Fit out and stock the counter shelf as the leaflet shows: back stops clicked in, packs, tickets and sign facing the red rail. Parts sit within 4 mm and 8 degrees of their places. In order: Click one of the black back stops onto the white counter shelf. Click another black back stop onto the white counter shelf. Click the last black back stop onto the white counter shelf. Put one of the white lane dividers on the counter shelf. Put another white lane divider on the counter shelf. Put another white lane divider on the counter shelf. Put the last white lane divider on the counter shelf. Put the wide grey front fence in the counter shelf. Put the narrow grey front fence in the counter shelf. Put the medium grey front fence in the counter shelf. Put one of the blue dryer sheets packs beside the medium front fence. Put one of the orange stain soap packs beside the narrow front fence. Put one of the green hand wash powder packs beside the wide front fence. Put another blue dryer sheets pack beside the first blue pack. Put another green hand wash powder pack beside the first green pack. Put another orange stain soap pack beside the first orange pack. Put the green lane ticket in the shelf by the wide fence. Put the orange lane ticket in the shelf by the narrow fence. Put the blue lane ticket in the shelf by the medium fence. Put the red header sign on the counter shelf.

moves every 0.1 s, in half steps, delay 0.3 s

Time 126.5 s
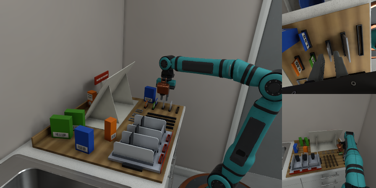C521 R542620547500600500596500471022

R502504499
hold
R502498499500500500478
hold
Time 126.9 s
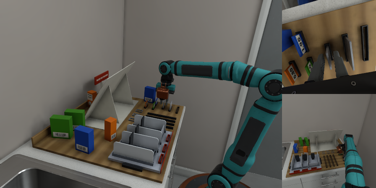C521 R542625546500600500596500471022

hold
hold
hold
hold
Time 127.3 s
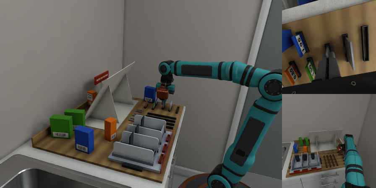C521 R542625546500600500596500471003

R503482497
R503468491
R506456465
R507456433
R500456399
R490456380
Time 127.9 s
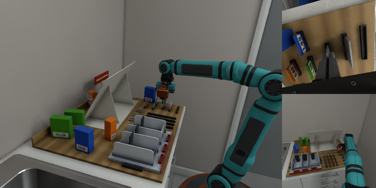C521 R543621545500600500596500471003

R483460369
R478462367
R476464367
R476464367
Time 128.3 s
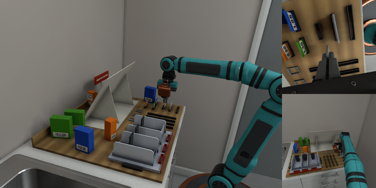C521 R541612524501600501596500471003

R473464366
R473466366
R473466366
R473468366
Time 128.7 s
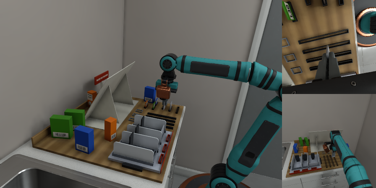C521 R536606499500600501596500471003

R473470364
R471470365
R473472364
R475476365
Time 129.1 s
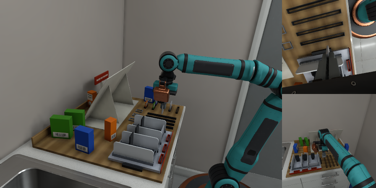C521 R532601477500600501596500471003

R478488369
R482506380
R489540409
R497570442
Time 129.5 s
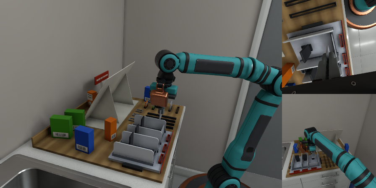C521 R526596449500600501596500471003

R502582472
R503576491
R502556499
R502536501
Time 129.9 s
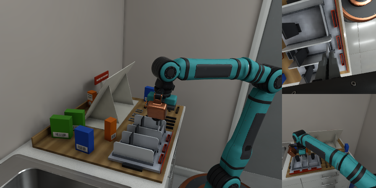C521 R525605436500600501596500471003

R502518499
R502506499
hold
hold
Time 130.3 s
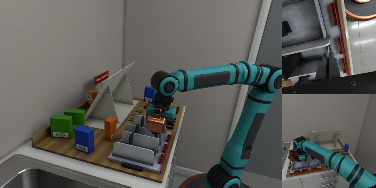C521 R525615436500600500596500471003

hold
R502506501
R503514503
R503522503
R502524501
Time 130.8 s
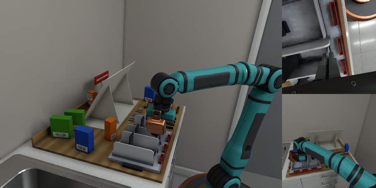C521 R525616436500600500596500471003

R502520499
R502514499
hold
hold
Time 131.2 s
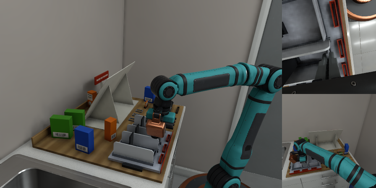C521 R525620436500600500596500471003

hold
R502498501500498500514
hold
hold
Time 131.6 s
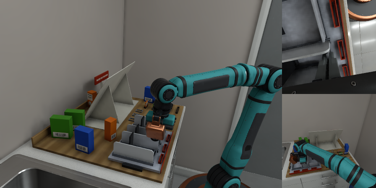C521 R525621436500600500596500471003

hold
R502490499
R502474499
R504448505
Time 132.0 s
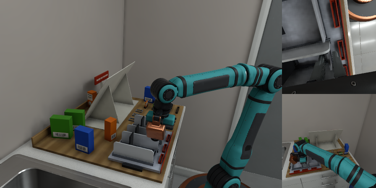C521 R525621436500600500596500472017

R504418513
R514412540
R524430574
R534460607500500500505
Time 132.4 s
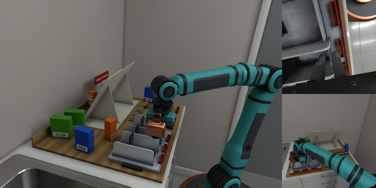C521 R525615436500600500596500472017

R535486625
R535504632
R535514633
R535518633
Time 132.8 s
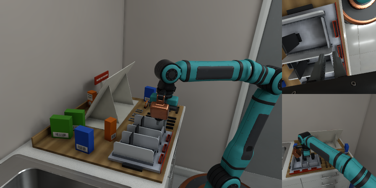C521 R529603451500600499596500472022

R536522635
R534522636
R533524634
R533522634
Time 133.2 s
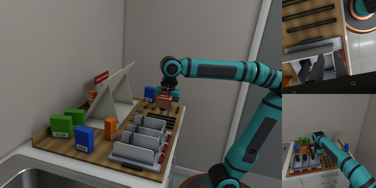C521 R536606475500600499596500472022

R533524634
R536522635
R536520635
R535514632
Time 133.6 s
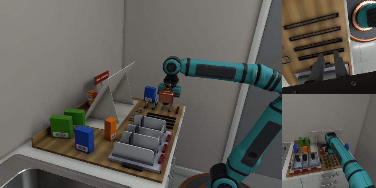C521 R542611503500600499596500472022

R535510625
R531504612
R528500594
R523500570
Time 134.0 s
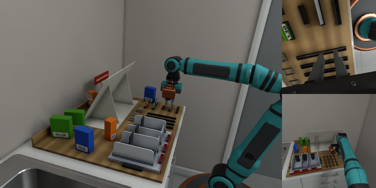C521 R548614525500600499596500472022

R517502545
R509504524
R505502511
R503500503
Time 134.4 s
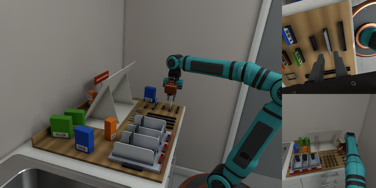C521 R553614541500600499596500472022

hold
hold
R501512498500502500500
R501526498
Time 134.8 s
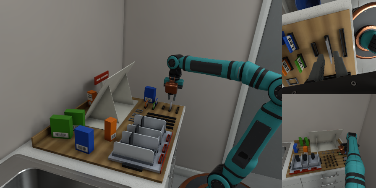C521 R553615543500600500596500472022

R501540498
R500544500
R502536499
R502526499
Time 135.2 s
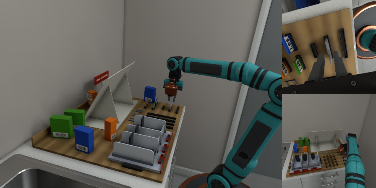C521 R553619543500600500596500471022

hold
hold
hold
R502498499500500500478
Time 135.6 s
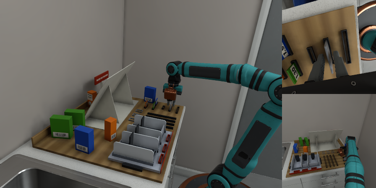C521 R553625543500600500596500471022

hold
hold
hold
hold
hold
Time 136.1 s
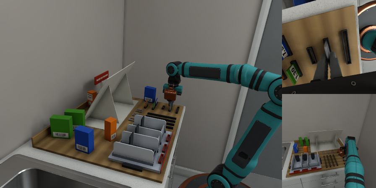C521 R553625543500600500596500471003

R502484499
R500468492
R493456462
R487454429
R479452398
R476450380501500502500
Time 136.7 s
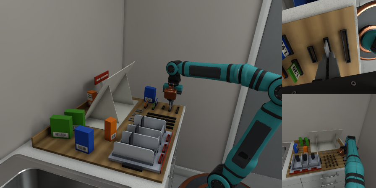C521 R553621542500600500596499471003

R473450370
R471452367
R470456369
R470460371
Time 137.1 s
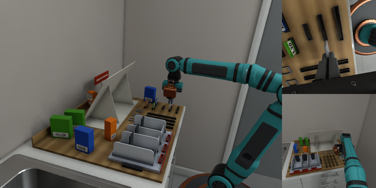C521 R548611520500600501596500470003

R470464371
R471466371
R468468370
R465468368
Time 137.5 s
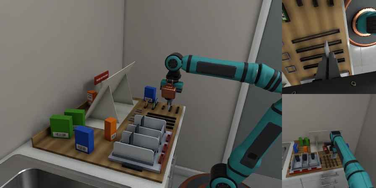C521 R543605499500600501596500470003

R466470364
R466472362
R464476363
R464478363
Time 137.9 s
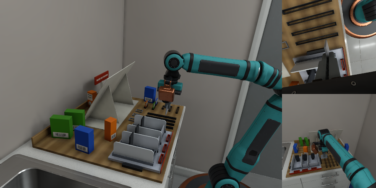C521 R536599474500600501596500470003

R462482363
R462486363
R461498366
R462512371
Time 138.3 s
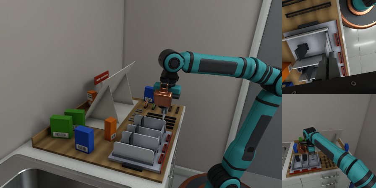C521 R529594449500600501596500470003

R469544399
R477576432
R487590466
R494584487
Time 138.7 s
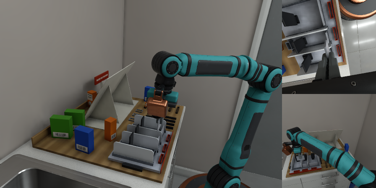C521 R522595425500600501596500471003

R499562498
R502540499
R503520501
hold
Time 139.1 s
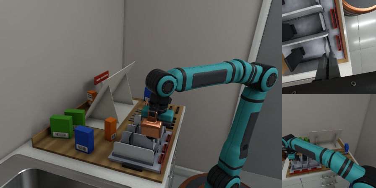C521 R519611418500600501596500470003

R503500501
hold
hold
R503506501
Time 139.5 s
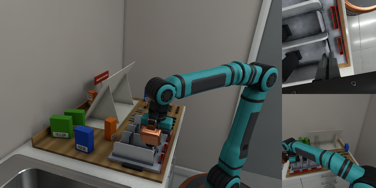C521 R519615418500600500596500471003

R503514501
R503522501
R503524501
R503520501
R501516502
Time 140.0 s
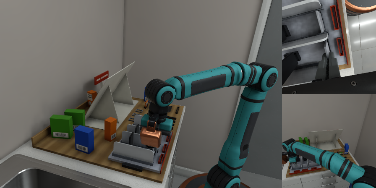C521 R520618418500600500596500471003

R501506502
hold
hold
R502500501500500500514
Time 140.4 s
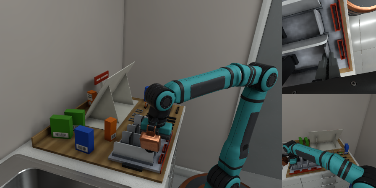C521 R520621418500600500596500471003

hold
hold
hold
R500488500
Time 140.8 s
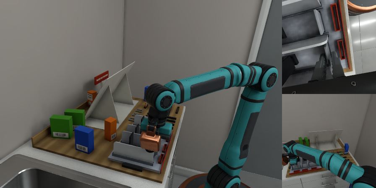C521 R520621418500600500596500471017

R500472500
R498444501
R492412502
R466398506
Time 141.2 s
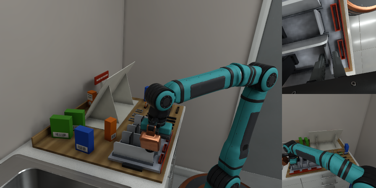C521 R519619418500600500596500471017

R432408510500502500500
R397436513502504499540
R374466514502506499540
R364488514500506500540
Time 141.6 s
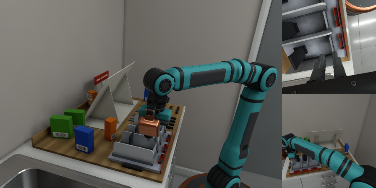C521 R514603419500600500596500470017

R361502514500506500539
R362506517500506500500
R363508520
R368504524501504502500
